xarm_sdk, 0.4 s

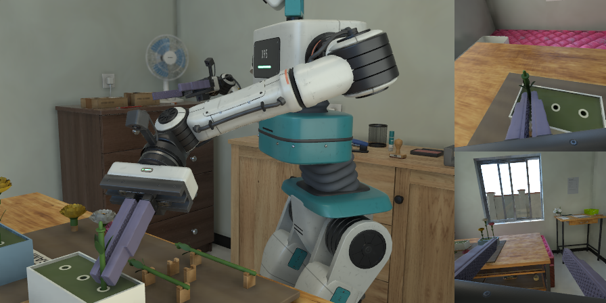R 349 -361 1073, 84 53 -7, 51 -83 -23, 128. L 544 574 888, 46 65 -60, 82 -57 0, 5. Camera 529 1155 1139, -24 -96 -17, -97 24 0
right.set_servo_cartesian([349.0, -361.1, 1072.8, -107.1, -76.3, -41.2])
right.set_gripper_position(850)
left.set_servo_cartesian([544.1, 573.7, 888.5, -179.9, -52.9, 55.1])
left.set_gripper_position(36)

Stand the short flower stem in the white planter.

right.set_servo_cartesian([349.1, -361.1, 1072.8, -107.0, -76.3, -41.1])
left.set_servo_cartesian([544.2, 573.7, 885.3, -179.9, -52.9, 55.1])
left.set_gripper_position(136)
